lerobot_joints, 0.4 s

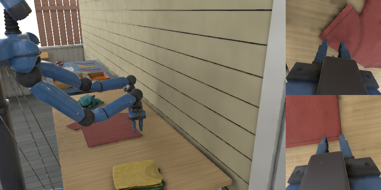R joints -8 36 73 0 -110 -82, 628 -141 44, -1 0 -100, 100 0 -1, 32. L joints -4 51 44 0 -96 -86, 705 177 44, 0 0 -100, -100 -1 0, 32. Torso joints 606. Base. Camera 158 -1468 753, 34 88 -33, 93 -37 -3
{"right_j1.pos": -7.7, "right_j2.pos": 35.8, "right_j3.pos": 73.5, "right_j4.pos": 0.1, "right_j5.pos": -109.5, "right_j6.pos": -82.5, "right_grip.pos": 34, "left_j1.pos": -3.5, "left_j2.pos": 51.4, "left_j3.pos": 44.3, "left_j4.pos": 0.0, "left_j5.pos": -95.9, "left_j6.pos": -85.9, "left_grip.pos": 34, "t1.pos": 606.1, "forward.pos": 0.0, "left.pos": 0.0, "turn_left.pos": 0.0}

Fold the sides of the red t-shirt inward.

{"right_j1.pos": -7.4, "right_j2.pos": 34.9, "right_j3.pos": 70.9, "right_j4.pos": 0.0, "right_j5.pos": -105.4, "right_j6.pos": -83.3, "right_grip.pos": 34, "left_j1.pos": -3.6, "left_j2.pos": 52.4, "left_j3.pos": 38.4, "left_j4.pos": 0.0, "left_j5.pos": -90.8, "left_j6.pos": -85.8, "left_grip.pos": 34, "t1.pos": 606.1, "forward.pos": 0.0, "left.pos": 0.1, "turn_left.pos": 0.0}
